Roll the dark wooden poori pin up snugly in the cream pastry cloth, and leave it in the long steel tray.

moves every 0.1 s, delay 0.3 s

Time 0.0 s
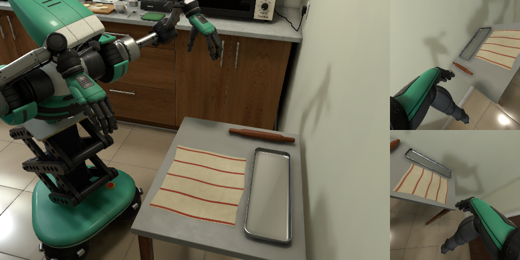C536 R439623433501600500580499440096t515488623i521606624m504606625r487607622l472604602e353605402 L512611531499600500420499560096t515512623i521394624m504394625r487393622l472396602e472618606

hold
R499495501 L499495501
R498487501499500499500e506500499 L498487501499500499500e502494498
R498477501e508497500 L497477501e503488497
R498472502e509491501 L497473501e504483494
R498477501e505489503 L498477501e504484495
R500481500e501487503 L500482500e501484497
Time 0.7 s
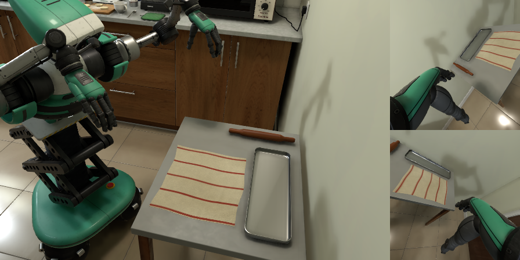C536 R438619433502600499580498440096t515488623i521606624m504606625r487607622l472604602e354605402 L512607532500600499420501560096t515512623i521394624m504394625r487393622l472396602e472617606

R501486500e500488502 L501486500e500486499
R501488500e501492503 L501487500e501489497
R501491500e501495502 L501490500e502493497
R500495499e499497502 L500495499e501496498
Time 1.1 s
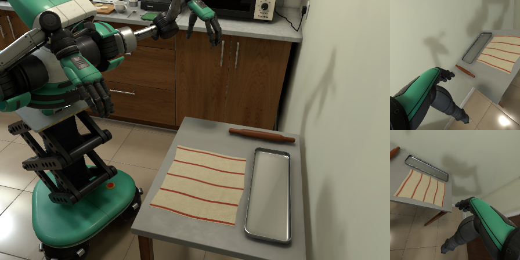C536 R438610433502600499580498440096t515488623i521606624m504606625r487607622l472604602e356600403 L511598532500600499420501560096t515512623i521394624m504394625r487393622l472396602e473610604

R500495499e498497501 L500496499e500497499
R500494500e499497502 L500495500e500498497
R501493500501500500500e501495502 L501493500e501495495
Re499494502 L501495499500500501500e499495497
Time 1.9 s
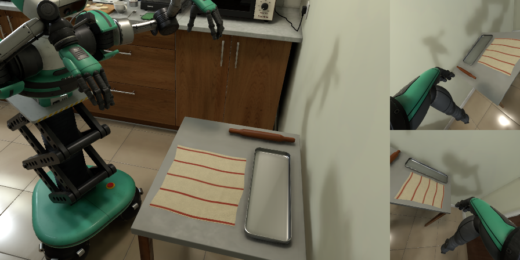C536 R438604433502600500580499440096t515488623i521606624m504606625r487607622l472604602e356596404 L512592532499600499420500560096t515512623i521394624m504394625r487393622l472396602e473605601

hold
B502499502
B506497506
B512495511
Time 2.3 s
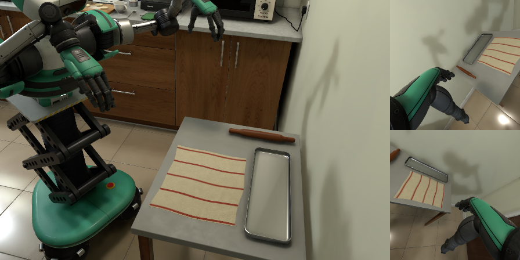C536 R439605433501600500580500440096t515488623i521606624m504606625r487607622l472604602e356596404 L512593531499600500420499560096t515512623i521394624m504394625r487393622l472396602e474605601

B518493517
B523491522
B528489526
B532488530
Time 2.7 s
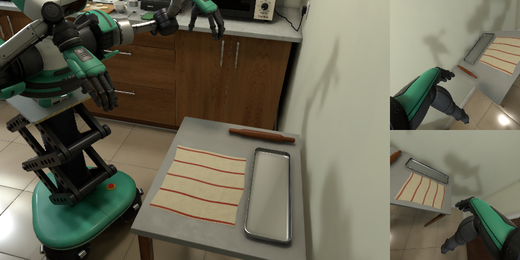C536 R442605432501600500581499442096t515488623i521606624m504606625r487607622l472604602e359596402 L513593532500600500419500558096t515512623i521394624m504394625r487393622l472396602e474605601

B535487533
B537486536
B539485537
B541484538
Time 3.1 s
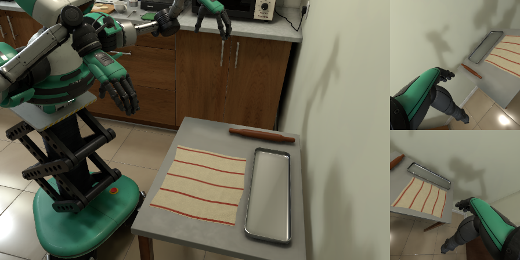C536 R457605427501600500586499448096t515488623i521606624m504606625r487607622l472604602e376596392 L520593533500600500414500551096t515512623i521394624m504394625r487393622l472396602e475605598

B540484537
B539485537
B537486535
L499499502 B534487533
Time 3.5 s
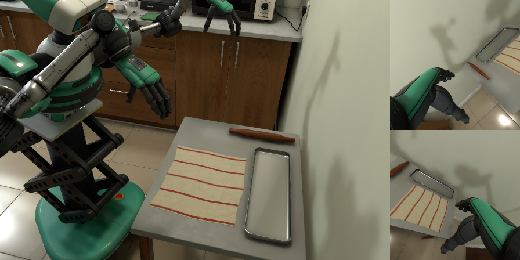C536 R478605423501600500591499458096t515488623i521606624m504606625r487607622l472604602e400596380 L529593535499600500409500542096t515512623i521394624m504394625r487393622l472396602e477605596

B530489529
B526490525
B522491520
B516493515
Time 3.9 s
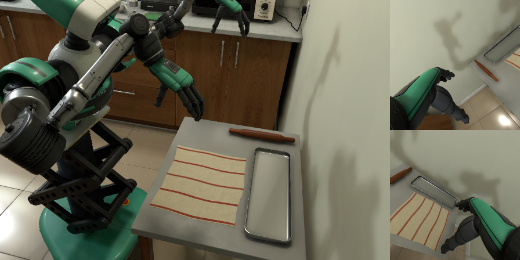C536 R498605422501600500595500467096t515488623i521606624m504606625r487607622l472604602e425596370 L537593538499600500405499532096t515512623i521394624m504394625r487393622l472396602e479605593

B510496510
B505498504
hold
hold
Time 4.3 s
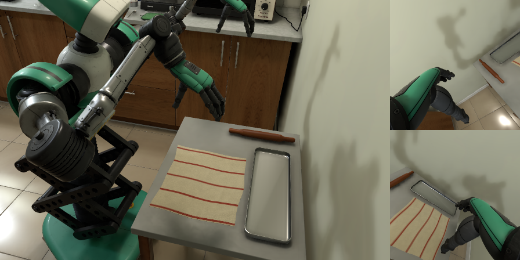C536 R508605422500600500596500473096t515488623i521606624m504606625r487607622l472604602e440596366 L541593540499600500404499527096t515512623i521394624m504394625r487393622l472396602e480605592

hold
hold
hold
R500500501
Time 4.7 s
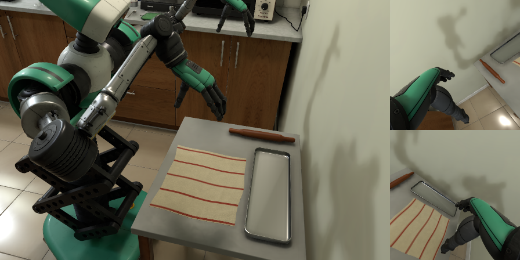C536 R509605422501600500596499473096t515488623i521606624m504606625r487607622l472604602e442596366 L541593541499600500404499527096t515512623i521394624m504394625r487393622l472396602e480605591

R499502503502499501500
R497504506504498502500
R496506509507497503500
R495508513509496505500e497504497
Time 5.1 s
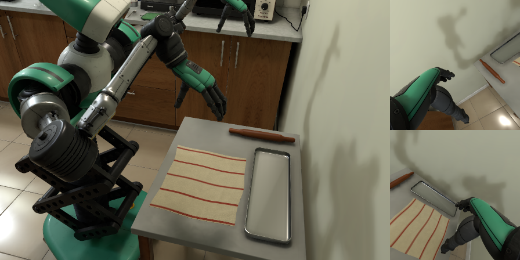C536 R509605422501600500596500473096t515488623i521606624m504606625r487607622l472604602e442596365 L541593540499600500404499527096t515512623i521394624m504394625r487393622l472396602e480605591

R493510517512495506500e496504497
R491511520514494507500e495505496
R488511523517494509500e495507496
R485509526520494511500e494508495
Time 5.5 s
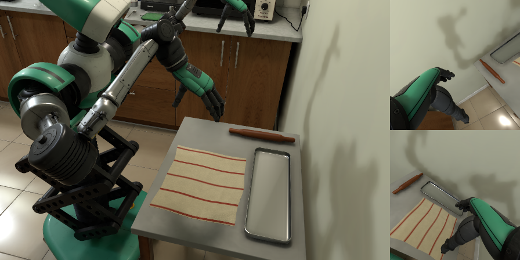C536 R508608426496599509597506477096t515488623i521606624m504606625r487607622l472604602e442598365 L541593540499600500404499527096t515512623i521394624m504394625r487393622l472396602e480605591

R483505529523495512500e494509495
R481501531526496513500e493510495
R480495531529497515500e491511494
R479489531531498517500e491513494
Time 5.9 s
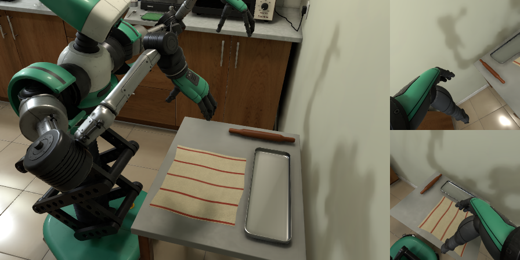C536 R502612439481591536597524491096t515488623i521606624m504606625r487607622l472604602e440600363 L541593540499600500404499527096t515512623i521394624m504394625r487393622l472396602e480605592

R480483529534500519500e490513494
R484475525536502521500e488511494
R489467519537505523500e487512494
R495461513538508525500e486512494
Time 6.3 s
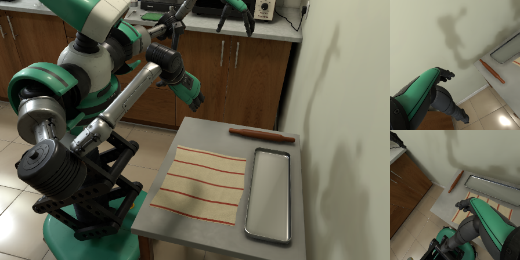C536 R493609454463562569590543509096t515488623i521606624m504606625r487607622l472604602e437605361 L541593540499600500404499527096t515512623i521394624m504394625r487393622l472396602e480605591

R503458505539510528500e486513494
R514456495540512531500e486512495
R525459484540514534500e484511495
R535466473539516536500e483510495
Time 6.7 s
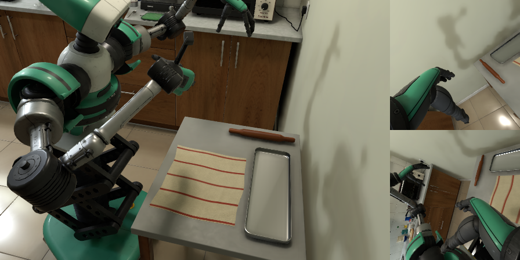C536 R490593462459504591575558531096t515488623i521606624m504606625r487607622l472604602e431610359 L541593541499600500404499527096t515512623i521394624m504394625r487393622l472396602e480605591

R543476464538518539500e482509495
R550490455537519541500e483509496
R554506448535520543500e482508496
R554524444533520546500e481507496
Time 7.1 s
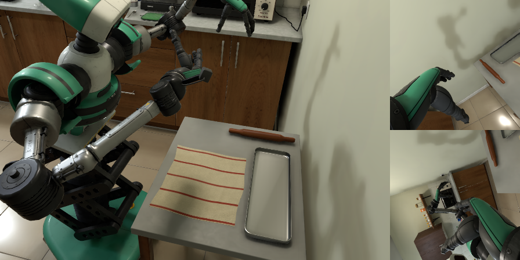C536 R500576455486446583558563551096t515488623i521606624m504606625r487607622l472604602e425614357 L541593540499600500404499527096t515512623i521394624m504394625r487393622l472396602e480605591

R549541442532520547500e482505497
R540557442530521548500
R530571445528520549500
R517579449526520549500e482501498
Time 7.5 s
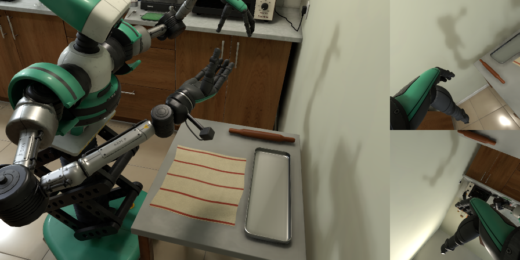C536 R526579428554423533536557574096t515488623i521606624m504606625r487607622l472604602e418617356 L541593540499600500404499527096t515512623i521394624m504394625r487393622l472396602e480605591

R503582453524519548500e481500498
R489581459522517547500e483498499
R478575463520516545500e483496499
R469567469519515542500e483494499
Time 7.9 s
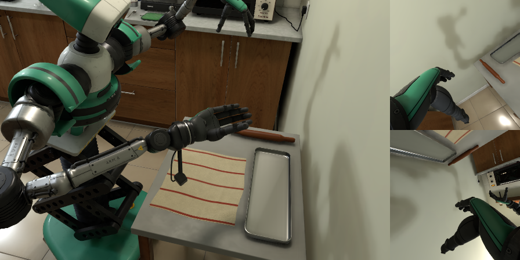C536 R537611403595472486525543587096t515488623i521606624m504606625r487607622l472604602e410618355 L541593540499600500404499527096t515512623i521394624m504394625r487393622l472396602e480605591

R461555474518513540500e483492499
R457544479517511537500e485492500
R455533484516509535500
R454522489515508532500
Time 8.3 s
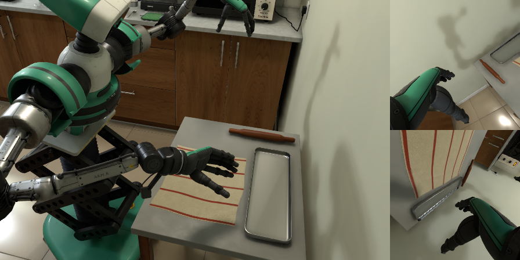C536 R525644388586539466524529593096t515488623i521606624m504606625r487607622l472604602e402616355 L541593540499600500404499527096t515512623i521394624m504394625r487393622l472396602e480605592

R455513493514506528500
R458505497513504525500
R462499500512503523500
R466494502512502521500
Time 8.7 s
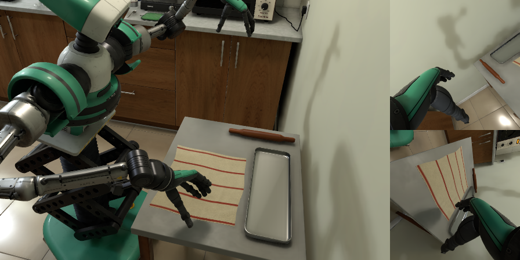C536 R504659383552580472525517595096t515488623i521606624m504606625r487607622l472604602e395611355 L541593540499600500404499527096t515512623i521394624m504394625r487393622l472396602e480605592

R470491503511501518500
R473489504510500515500
R477489504509499513500e496490501 Le501500500
R481489503508499510500e496491501
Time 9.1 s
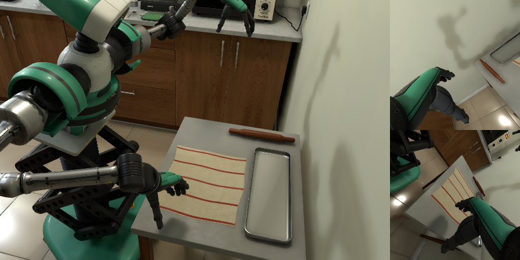C536 R487659385524596488525506597096t515488623i521606624m504606625r487607622l472604602e391607355 L541593540499600500404499527096t515512623i521394624m504394625r487393622l472396602e480605592

R484491503507499509500e498494501
R489491503505499506500
R492494503503499505500
R495496501502500503500
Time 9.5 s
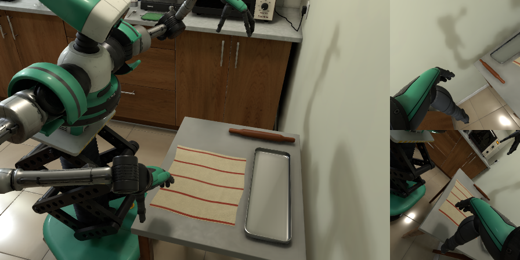C536 R477654387507600501524497597096t515488623i521606624m504606625r487607622l472604602e389603356 L541593540499600500404499527096t515512623i521394624m504394625r487393622l472396602e480605591

hold
hold
hold
R500504500t500505501i500495501m500495500r500495500l500497502 L502504497500503500500t500495501i500505501m500505500r500505500l500503502
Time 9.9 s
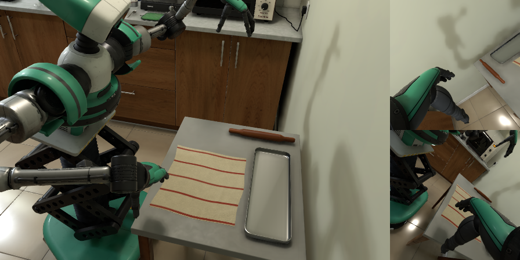C536 R474652388501600506523494597096t515488623i521606624m504606625r487607622l472604602e389602356 L541593540499600500404499527096t515512623i521394624m504394625r487393622l472396602e480605591

R500510500t500510501i500490501m500489500r500489500l500492504 L504509493500506500500t500490501i500510501m500511500r500511500l500508504
R500517500t500511501i500488501m500488500r500488500l500491504 L507516487500510500500t500489501i500512501m500512500r500512500l500509504
R500521500t500513500i500488500m500488500r500488500l501492504 L509521482500515500500t500488500i500512500m500512500r500512500l501508504
R500518500t500512500i500489500m500488500r500488500l501494503 L511525479500517500500t500488500i500511500m500512500r500512500l501506503
